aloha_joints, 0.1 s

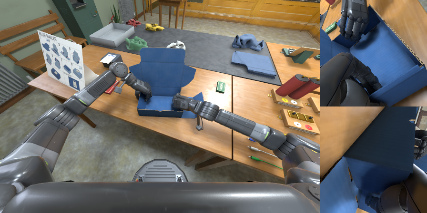R joints 39 49 -63 117 20 -34 -30, 489 -114 33, 82 -6 -57, 5 100 -3, 0, tips 15 39 124, 21 51 126, 4 51 125, -13 49 122, -28 49 110. L joints 58 31 -55 84 87 -78 -53, 487 92 44, 1 1 -100, 6 100 1, 20, tips 16 -14 125, 21 -48 123, 4 -50 122, -12 -51 122, -28 -53 110. Torso joints 288. Base. Head 0 53. Camera 86 0 548, 57 0 -82, 0 -100 0
[1.016, 0.533, -0.954, 1.461, 1.522, -1.362, -0.928, 0.21, 0.016, -0.014, 0.125, 0.021, -0.048, 0.123, 0.004, -0.050, 0.122, -0.012, -0.051, 0.122, -0.028, -0.053, 0.110, 0.689, 0.861, -1.104, 2.046, 0.349, -0.598, -0.515, 0.00, 0.015, 0.039, 0.124, 0.021, 0.051, 0.126, 0.004, 0.051, 0.125, -0.013, 0.049, 0.122, -0.028, 0.049, 0.110, 0.288, 0.000, 0.000, 0.000, 0.002, 0.919]

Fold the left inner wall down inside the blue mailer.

[0.983, 0.562, -0.946, 1.486, 1.512, -1.328, -0.962, 0.00, 0.018, -0.049, 0.115, 0.018, -0.025, 0.113, 0.005, -0.036, 0.119, -0.012, -0.046, 0.122, -0.028, -0.049, 0.110, 0.679, 0.861, -1.104, 2.042, 0.338, -0.587, -0.514, 0.00, 0.020, 0.069, 0.110, 0.019, 0.036, 0.120, 0.004, 0.048, 0.123, -0.012, 0.047, 0.121, -0.027, 0.048, 0.109, 0.288, 0.000, 0.000, 0.000, 0.004, 0.917]
